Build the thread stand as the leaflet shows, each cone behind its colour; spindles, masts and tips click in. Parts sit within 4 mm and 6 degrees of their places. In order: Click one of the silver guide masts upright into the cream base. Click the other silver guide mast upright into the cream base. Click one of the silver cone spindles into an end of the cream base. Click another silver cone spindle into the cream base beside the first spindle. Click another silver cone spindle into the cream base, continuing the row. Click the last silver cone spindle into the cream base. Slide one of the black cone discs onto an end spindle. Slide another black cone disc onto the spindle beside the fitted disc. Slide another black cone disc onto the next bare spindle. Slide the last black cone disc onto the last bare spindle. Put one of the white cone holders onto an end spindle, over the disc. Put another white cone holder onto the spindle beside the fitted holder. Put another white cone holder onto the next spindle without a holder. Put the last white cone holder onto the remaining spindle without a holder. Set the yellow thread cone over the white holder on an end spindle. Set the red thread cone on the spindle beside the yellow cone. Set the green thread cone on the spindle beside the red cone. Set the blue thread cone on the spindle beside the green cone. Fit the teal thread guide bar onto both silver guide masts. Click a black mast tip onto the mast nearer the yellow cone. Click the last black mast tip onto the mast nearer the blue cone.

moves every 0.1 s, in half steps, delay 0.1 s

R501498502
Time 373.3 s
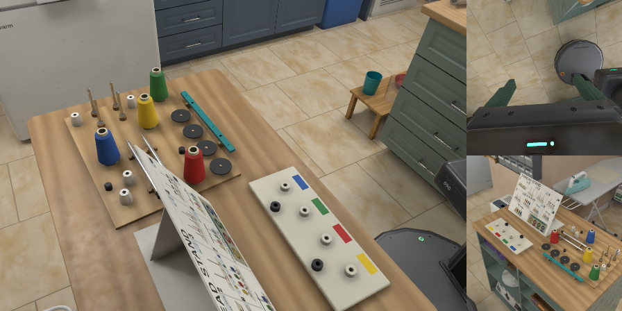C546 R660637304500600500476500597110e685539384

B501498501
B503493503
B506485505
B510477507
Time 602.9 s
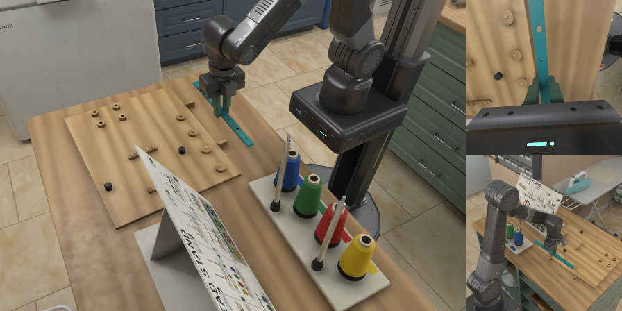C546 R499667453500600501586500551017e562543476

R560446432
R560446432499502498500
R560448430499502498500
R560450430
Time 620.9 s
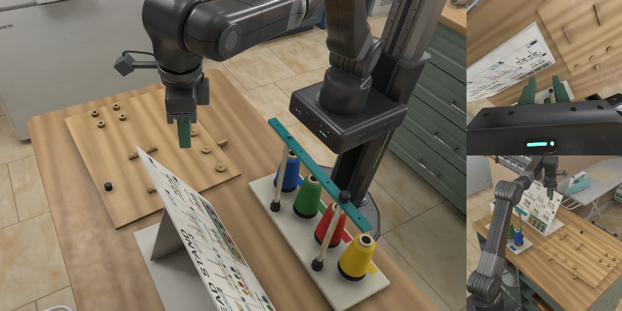C546 R479623381501600500492500600031e550563443

R406526542501490502500
R408534542500488500500
R410540541500488500500
R413548538498490501500
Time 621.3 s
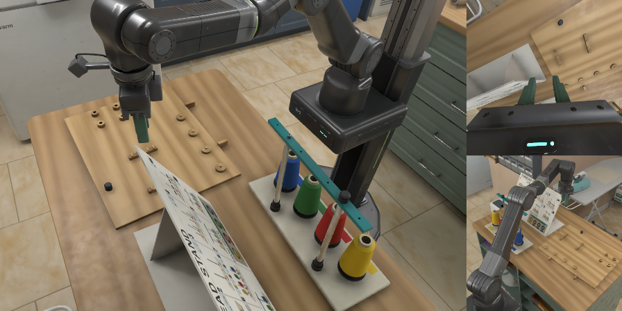C546 R458630390501600500483500599031e536573442

R418556535499490502500
R424566533501490502500
R432574531500492500500
R443584526500494500500
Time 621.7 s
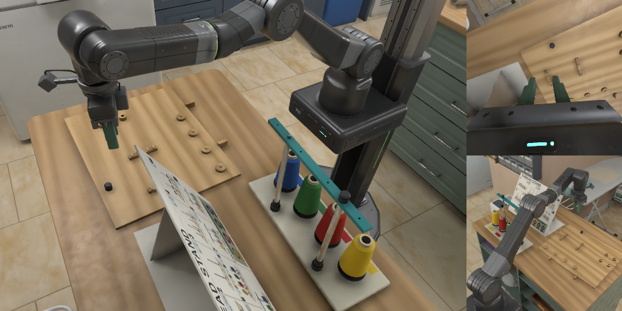C546 R440643398501600500476500597031e523587442

R456592520501494502500
R469596515
R480594512
R491574506500498500500
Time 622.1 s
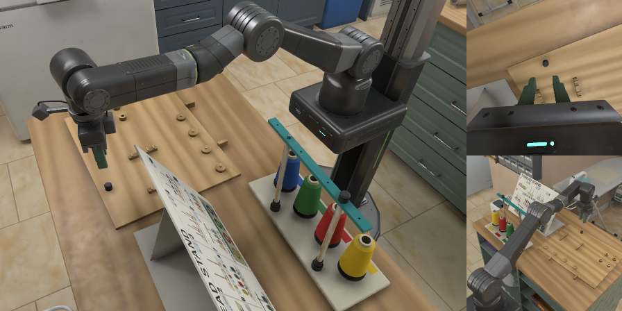C546 R431664402501600500473500596031e514600442

R497548503
R501522502
hold
hold
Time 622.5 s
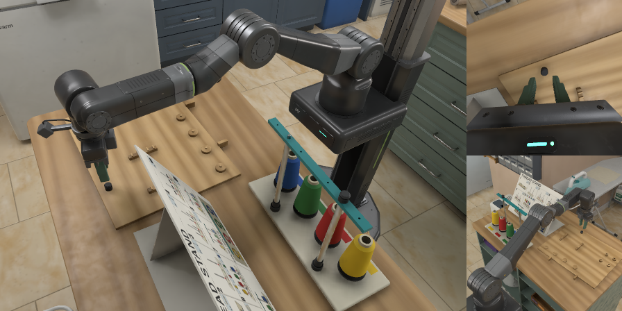C546 R429674402501600500472500596031e513604442

hold
hold
R502498499
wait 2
R502498501
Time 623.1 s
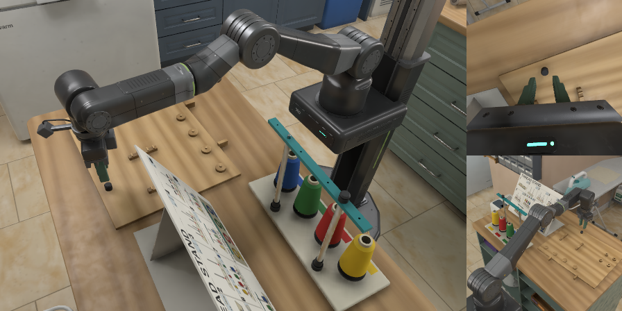C546 R430674402501600500472500596031e513604441

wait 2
R502510501499500502500
R503526503
R503544503
R503554503498502501500
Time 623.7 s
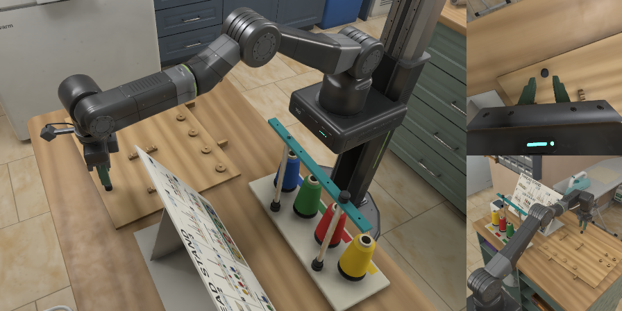C546 R430678402500600500472500596031e513603442

R502548501
R501532502
R501514502
R502502501
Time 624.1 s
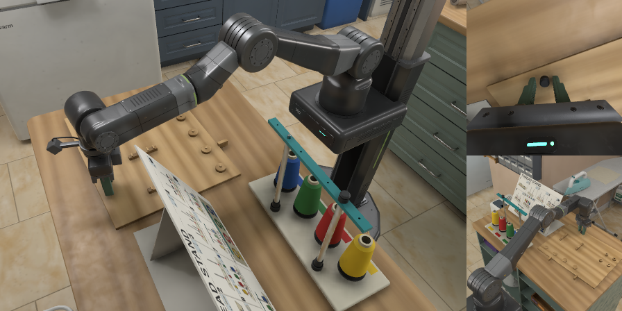C546 R430687402500600499473501596031e512606441

hold
R502498501
R501498502500500500469
hold
hold
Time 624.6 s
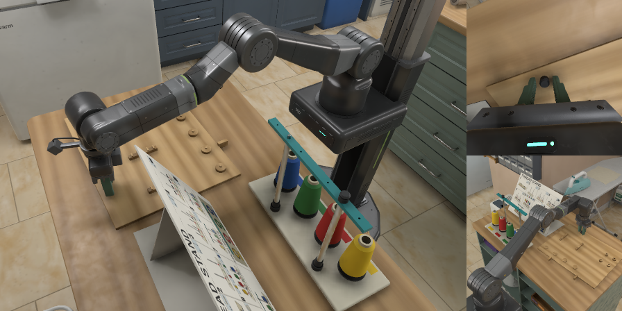C546 R430687403500600499473501596031e512606441

hold
hold
hold
R502496501
R506482500
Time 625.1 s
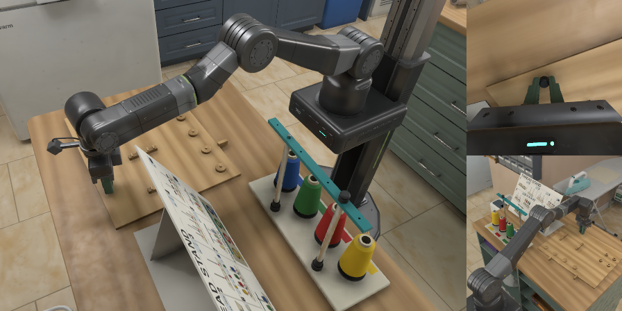C546 R430687403500600499473501596017e512606441

R515462500501498502500
R536440496
R559426494500496500500
R575422492
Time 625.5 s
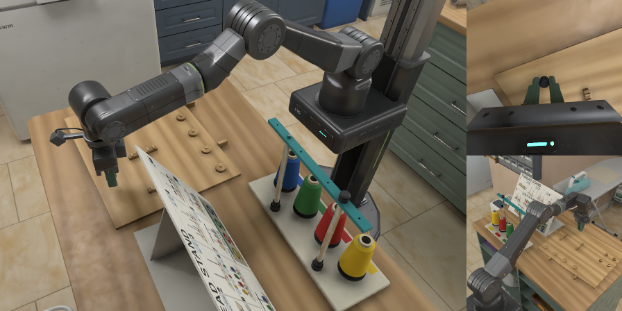C546 R435678402499600499472500596017e515598442

R581428493500496500500
R585432492500494500500
R585434492
R587434491501496498500
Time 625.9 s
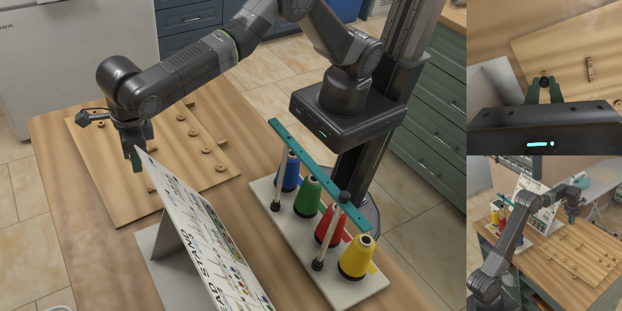C546 R453662400498600499468500595017e529578444

R589436490501494498500
R589440490
R591440490500496500500
R591442492500494500500
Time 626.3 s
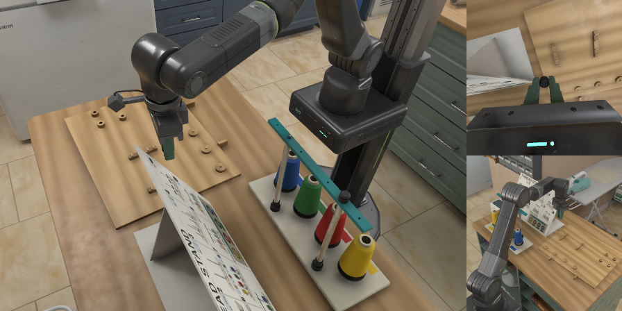C546 R472649397499600500465500594017e543564448

R591442492500494500500
R591444490499496498500
R592444489499496498500
R593446491500494500500
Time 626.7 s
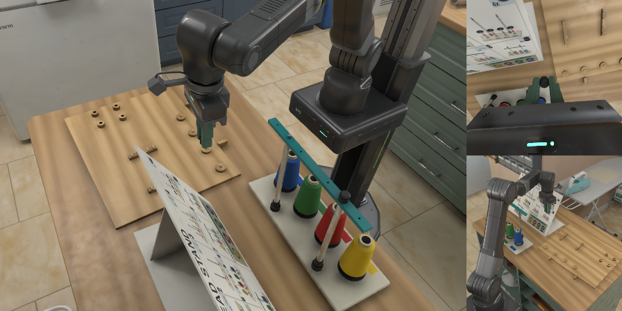C546 R492636394499600499462500592017e558553454

R595446493500494500500
R595448491501494498500
R595450491
R595456491500496500500
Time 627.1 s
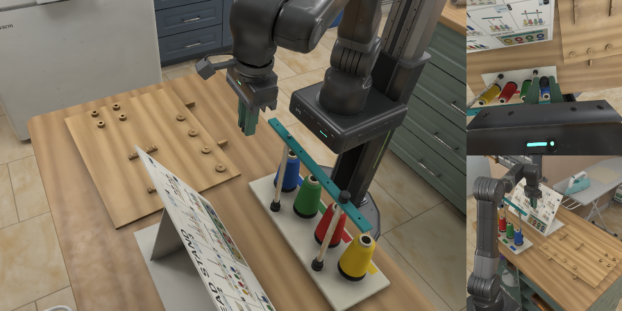C546 R513625392499600500458500591017e571546460

R591462492500494500500
R571478495
R545494496499498498500
R520500499
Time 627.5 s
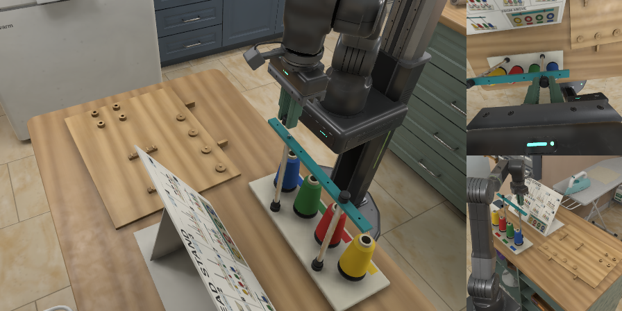C546 R531618390499600500455499589017e580542466

hold
R501500502
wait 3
R499500504
hold
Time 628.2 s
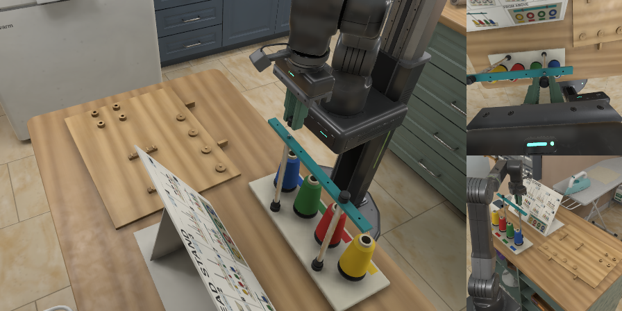C546 R532619389500600500455500589017e581542466

hold
hold
R499512502
R499526502498500501500
R500526500
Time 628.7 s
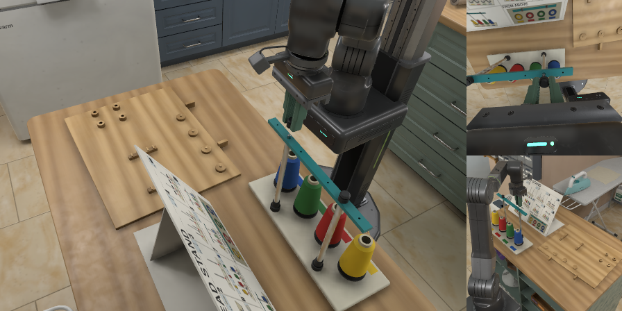C546 R532621390500600500455500589017e581542466

R501518502
R501516502
R501516504
R501520504
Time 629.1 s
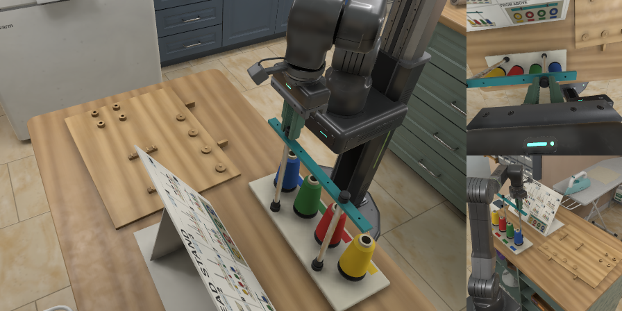C546 R532626389499600499455500589017e580542465

R501522502
R501522502
R501522502
R499524502
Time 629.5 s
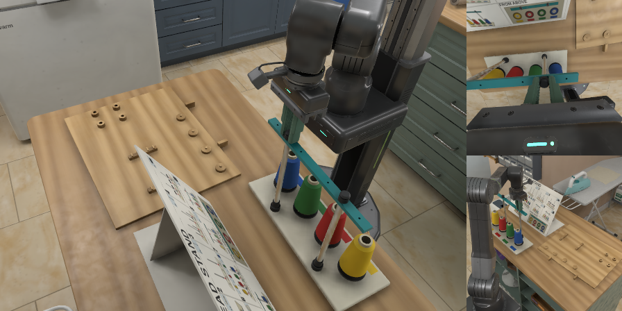C546 R532628389499600499455501589017e580542465

hold
hold
R501512502
R501502502
R501498502
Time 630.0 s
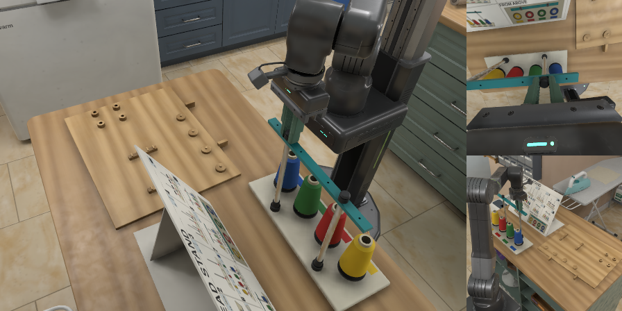C546 R532628389499600499455501589017e580543465

R501496502
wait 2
R501496504500500500524
R501498504
hold
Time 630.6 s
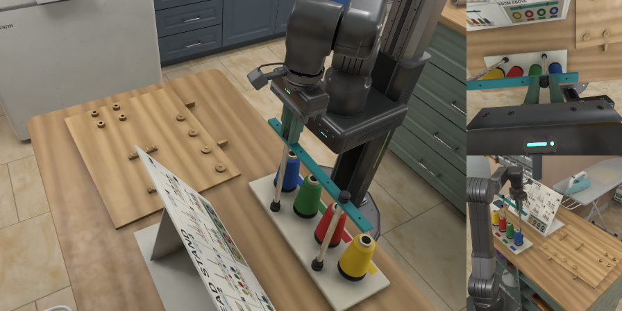C546 R532628389499600499455500589017e580543465

hold
R499498502
R499494502
R501482502
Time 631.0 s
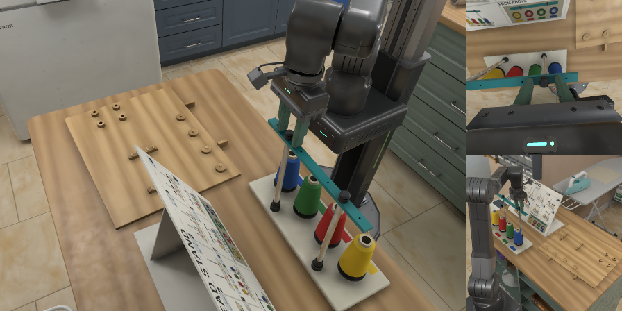C546 R532628389499600499455500589041e580543465

R508468506
R532456518
R559452534
R580460544
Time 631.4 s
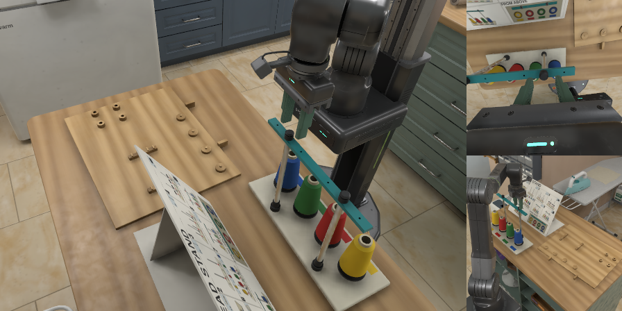C546 R534621391499600499455500589041e582541468

R593472552
R595484553
R590492550
R571496539
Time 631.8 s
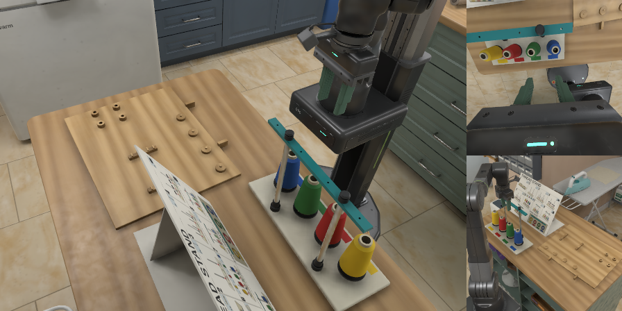C546 R554615401499600499455500589041e591537484

R546498525
R522500513
hold
hold
